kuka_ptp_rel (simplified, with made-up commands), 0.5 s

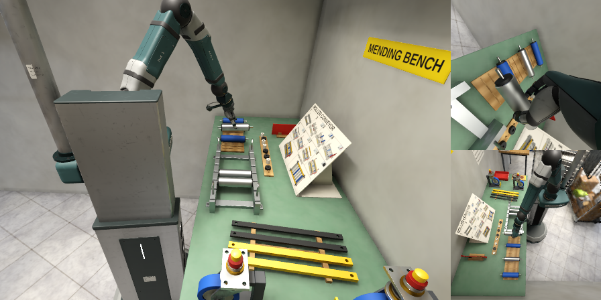R joints 49 30 121 -5 -52, 380 -397 152, -27 -41 -87, 96 -16 -23, 20, tips 15 22 124, 15 70 125, 7 45 63. Torso joints 750. Base. Camera -685 -223 654, 85 -10 -52, -10 -99 2

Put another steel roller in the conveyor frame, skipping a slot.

PTP_REL {A1 9.40, A2 -6.19, A3 10.90, A4 -0.06, A5 -9.37}
GRIP(5.0)
